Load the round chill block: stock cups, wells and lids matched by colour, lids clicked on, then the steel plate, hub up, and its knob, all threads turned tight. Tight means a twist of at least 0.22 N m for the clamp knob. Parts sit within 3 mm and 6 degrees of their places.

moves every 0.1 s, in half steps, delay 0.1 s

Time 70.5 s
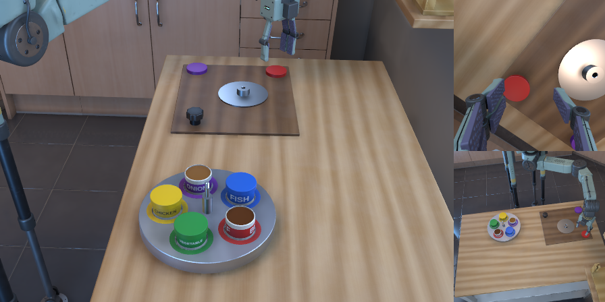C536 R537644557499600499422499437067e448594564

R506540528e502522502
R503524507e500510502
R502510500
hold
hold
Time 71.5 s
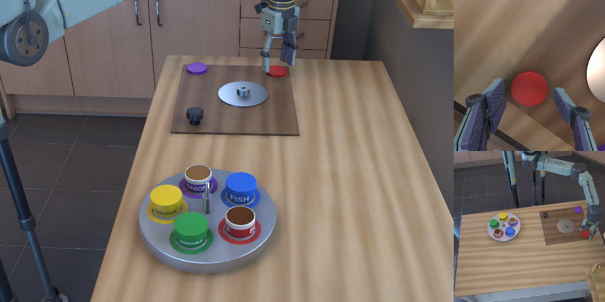C536 R538657561500600500422500437067e448601565

R500516500500500500476
R500506500500498500500
R500502500500496500500
R500500500500496500500
hold
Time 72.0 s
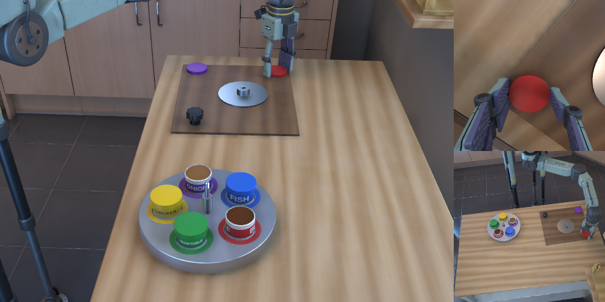C536 R538658561500600500424500435055e448602565

hold
R499482494
R495464483e498474500
R490458451
R484466419
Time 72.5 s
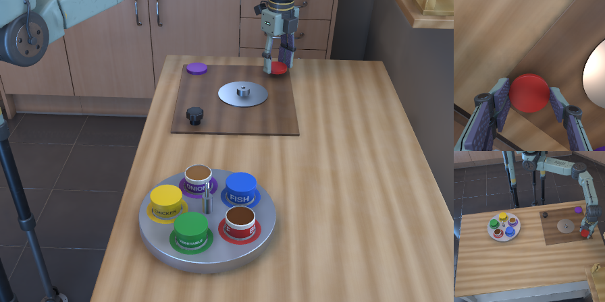C536 R537652556500600500424500435054e447598565

R482476400
R482482394e505490495
R480486390e515486489
R478488389e517490487
R478490389e520490484
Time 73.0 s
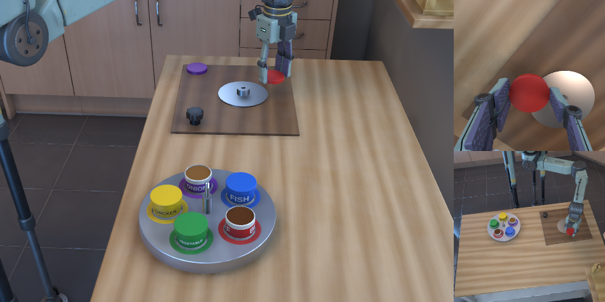C536 R532647528500600500424500435054e449595564

R480488390
R480488392
R480488390e535488469
R480488390
R478488389
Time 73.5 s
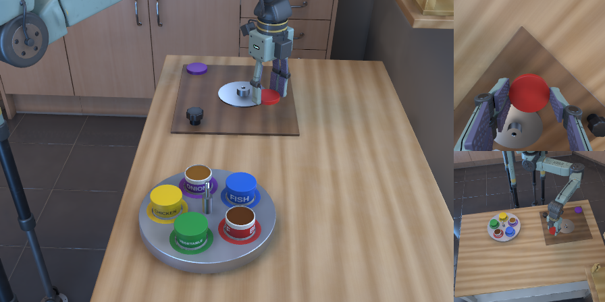C536 R526644499500600500424500435054e458592556

R480488392e542490456
R480488392e543486450
R480488392e542486448
R480488392e541486443
R480488392
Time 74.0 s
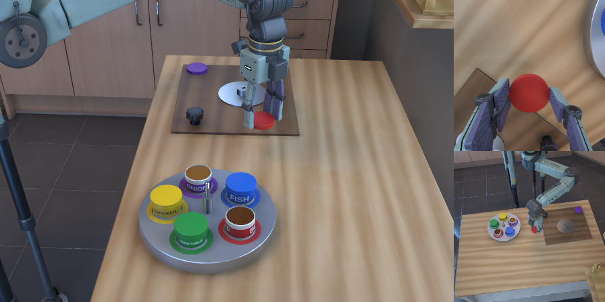C536 R521641469500600500424500435054e469589542

R480488392
R480488390
R480488390e535484423
R478488391
R478490391
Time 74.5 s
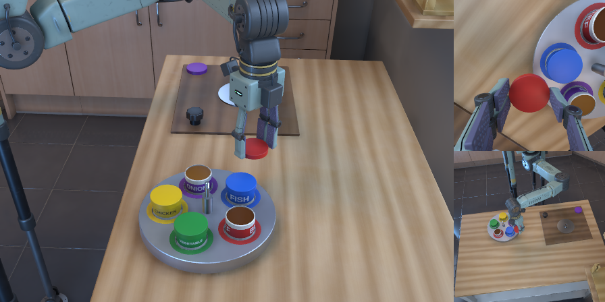C536 R515638440500600500424500435054e479586522

R480494392
R480496390e522494406
R482502400e514492415
R483508415
R489520447
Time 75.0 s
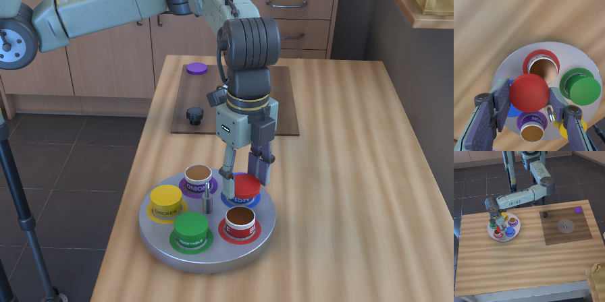C536 R510638413500600500424500435054e484585499

R496528472
R500520492
hold
hold
R500512502
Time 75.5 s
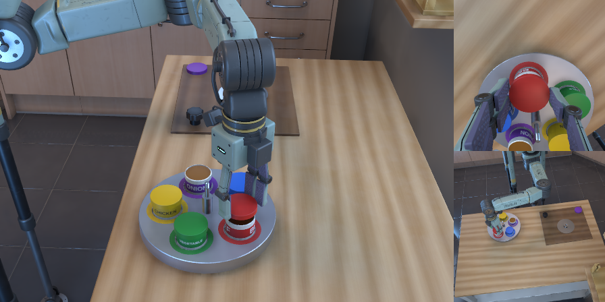C536 R510641409500600500424500435054e485587496

R502526502
R502528502
R500520502
R500518500
R500520500e500500500
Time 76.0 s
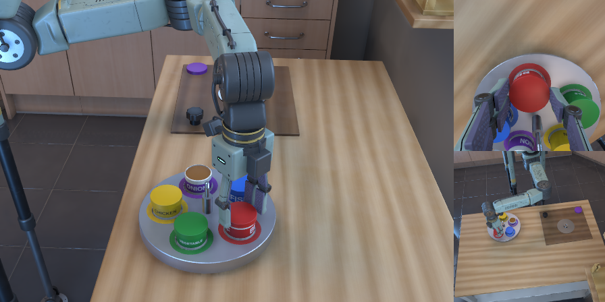C536 R510647410500600500424500435054e486591497

R500522500e500500500
R500528500e502510500
R500528500
hold
hold
R500514500
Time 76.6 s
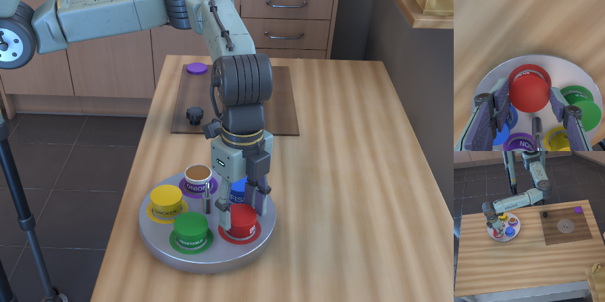C536 R510647409501600499424500435054e486590497

R500502500502500502510
R500500500502500500509
R500500500500500500500
hold
R500496502
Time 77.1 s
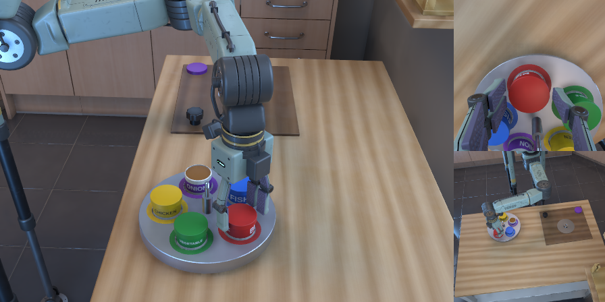C536 R510647409500600500424500435064e486590497

R499476504
R498454512500500500504
R494442540e491468535
R489444571e484466566
R486458595e479476590
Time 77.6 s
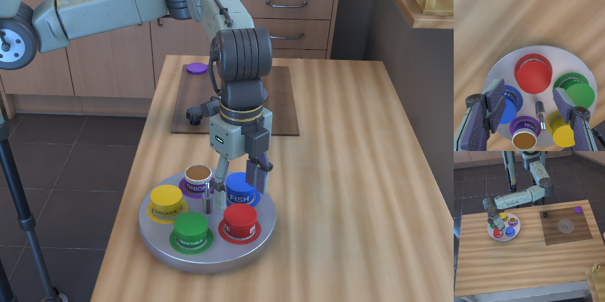C536 R509636418501600500424500435067e484584505

R484478607e475494599
R482494613e467500606
R480502614e462506602
R480506614e457510599
R482508615e448510599
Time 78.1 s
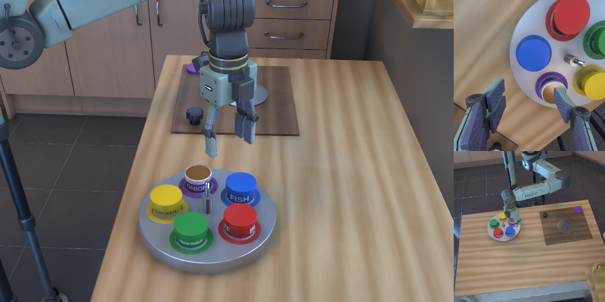C536 R504634447501600499424500435067e474584532

R482510615e441510596
R482510615e436516591
R482510613e434518582
R482508613e426518580
R480508612e424520572
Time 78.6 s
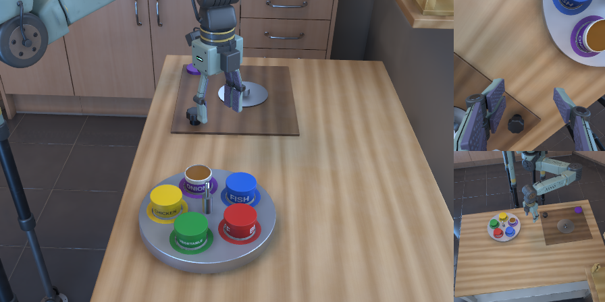C536 R499636477501600499424500435067e456588557

R480510614e416522570
R482510613e416520560
R482508615e411512553
R483508611e407490544
R482508613e407484535
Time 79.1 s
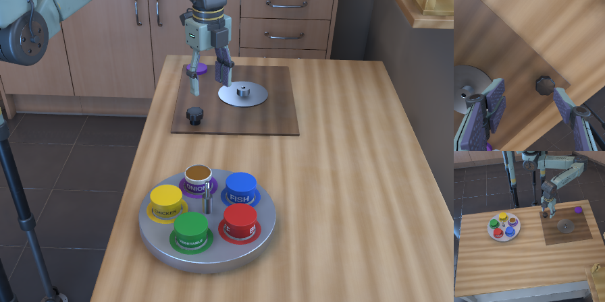C536 R494638508500600499424500435067e432592573

R483508611e414504531
R482508615e417518527
R483508611e426518519
R482510613e427516515
R483510611e439514510
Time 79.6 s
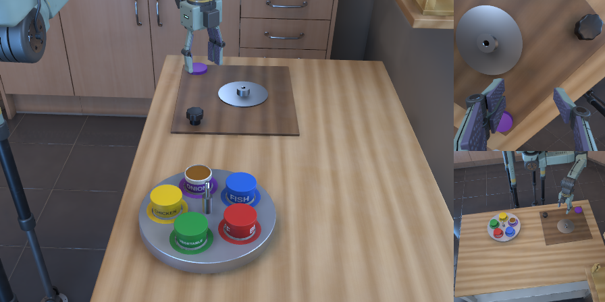C536 R488641541500600499424500435067e410595579

R482512613e441516508
R482518605e448518505
R485526591e458520503
R492534560e477518501
R496536528
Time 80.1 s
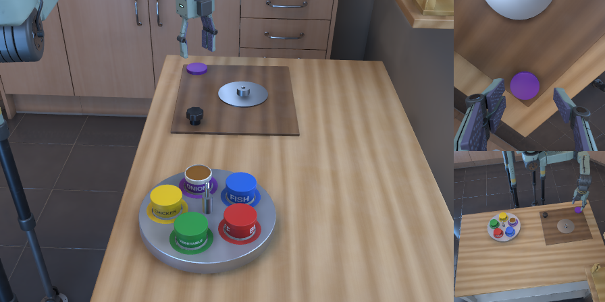C536 R484647563500600499424499435067e397600581

R501524506
R500508500
hold
hold
R502514500
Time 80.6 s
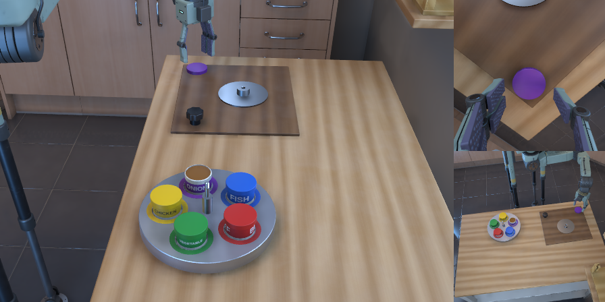C536 R484650564500600500424500435068e396602581

R502528500
R500536498
R500534498
R500522500
R500514500500500500476
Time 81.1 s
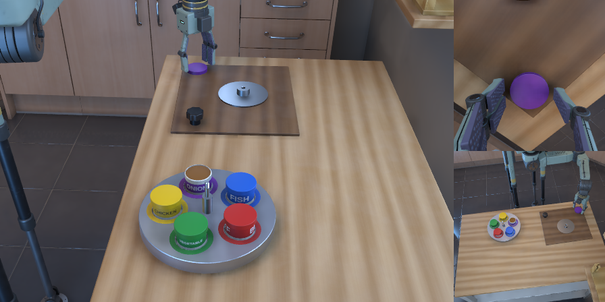C536 R485657564500600500424500435068e396606581

R500506500502496500500
R500502500
R500500500500496500500
hold
hold
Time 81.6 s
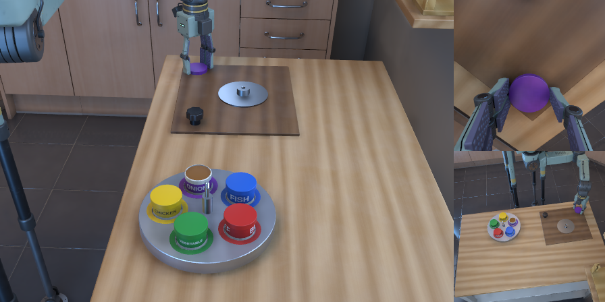C536 R485658564500600500426500433055e396607581

R499482496
R499464484e506474499
R502458453
R504464421
R507474399e539482498
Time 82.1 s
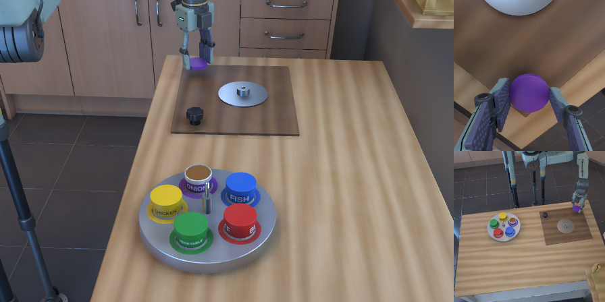C536 R485650555500600501426501433054e399602581

R506480393e548480496
R505484391e552484495
R506486393e559488492
R506488393e566484487
R506486393e571478482
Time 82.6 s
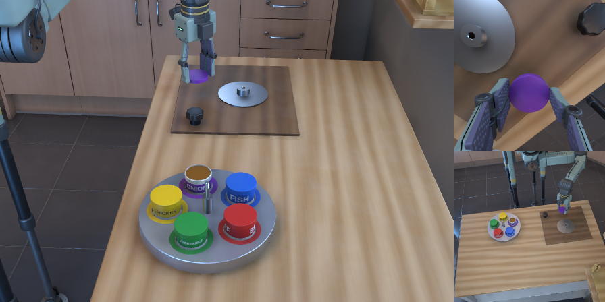C536 R487646526500600501426501433054e415597579

R504486393
R504486393
R506486393e583478466
R507486391e584474461
R504486393e584474452
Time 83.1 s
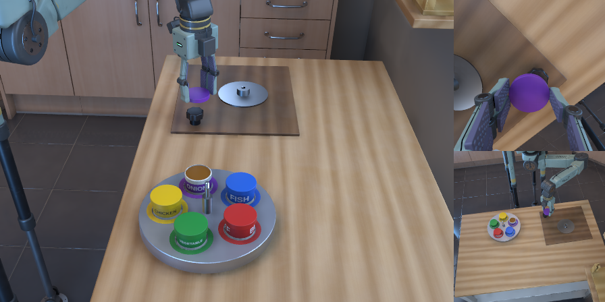C536 R488642497500600501426500433054e437590570

R504486393e583476446
R506486393e583478438
R507486391e583476428
R507486391e578478422
R505486391e572480419
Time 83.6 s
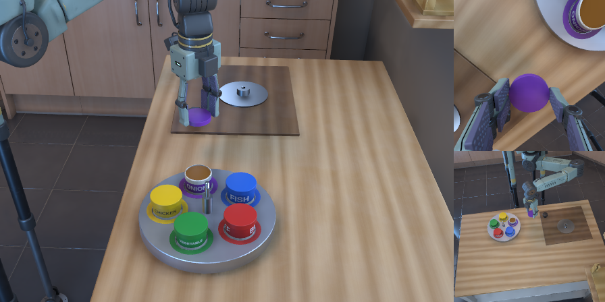C536 R490638468500600501426500433054e459584552

R504490393e565482416
R506494395e559484412
R504500403e550490417
R504508415e540496427
R503520446
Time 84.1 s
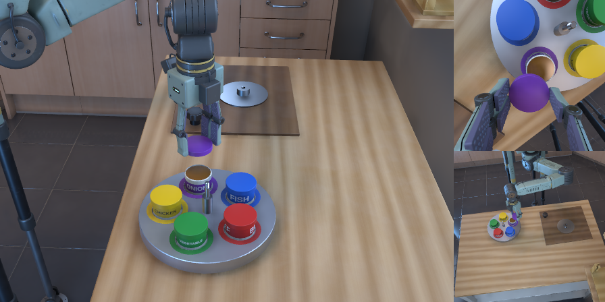C536 R491638441500600501426500433054e474580530

R503526476
R501520494
hold
hold
hold
R500514500
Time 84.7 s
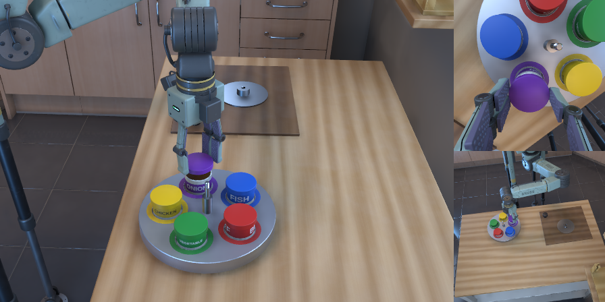C536 R491641438500600500426500433054e476582527

R500526500
R500526500
R500520500
R500518500
R500520500
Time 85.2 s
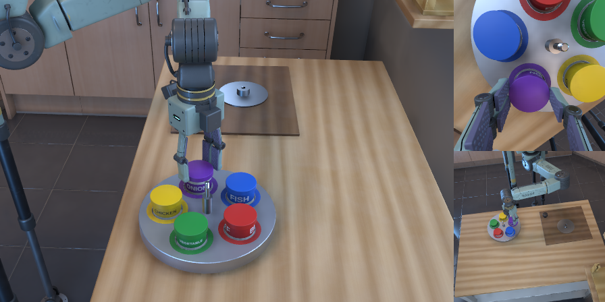C536 R491647438500600500426500433054e477585527

R500522500
R500528500e502508502
R500528500e502506502
hold
hold
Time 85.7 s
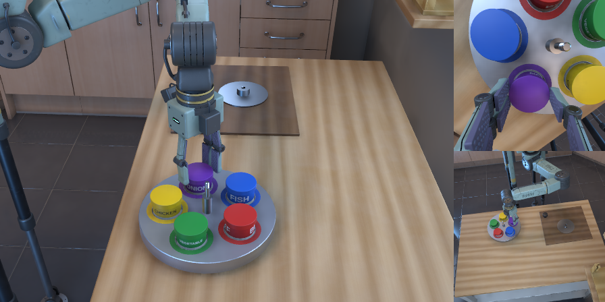C536 R491647438501600500426500433055e477585527

hold
R500514500
R500502500500500502510
R500500500500500502509
hold
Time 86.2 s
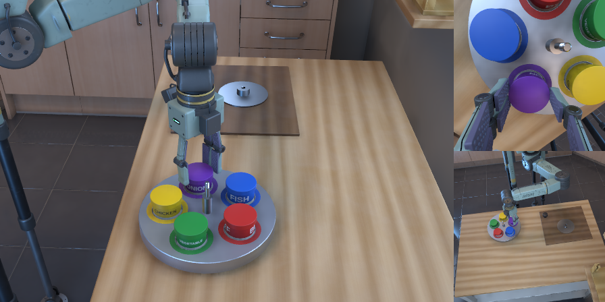C536 R491648438500600500426500433058e477585528

hold
R500496502
R501482504500498500500
R503466513500494500483
R513464546500490500500e476482534
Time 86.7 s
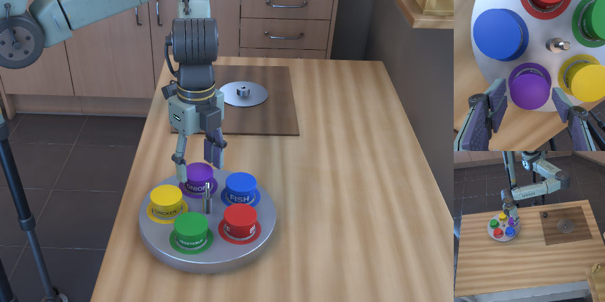C536 R491644439500600500427500432060e476584529

R522470580500486500500e460486563
R526484601500484500500e448494581
R527492606500482500500e447504579
R528498608502482500500e443506576
R530500611502484500500e443508568
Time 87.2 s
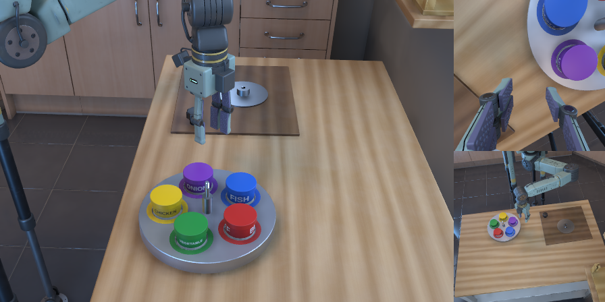C536 R498640465500600500438500422047e462583548

R528500610502484500500e442508561
R529498613500482500500e439508559
R528498610500484500500e443508549
R528498608502484500500e446508544
R530500611502484500500e449510538
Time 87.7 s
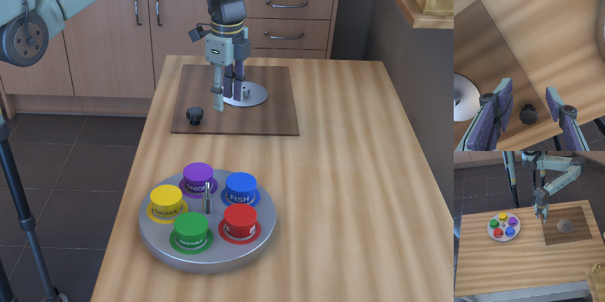C536 R505639494500600499450499413047e447585563

R530502611502484500500e452508533
R530506611502482498500e455510529
R528510608502482498500e460510524
R525518603500484500500e467512520
R524528591500484500500
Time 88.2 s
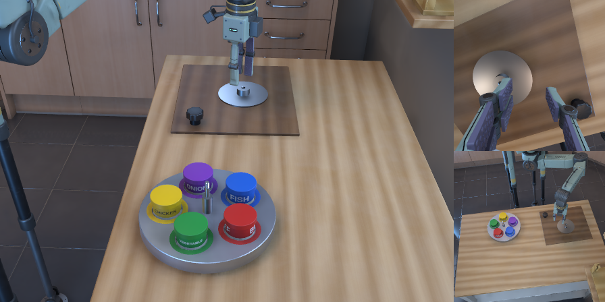C536 R513641523500600499464499407047e436588570

R516536559502486498500
R507538526502490498500
R503524507502494500500
R500508500
hold
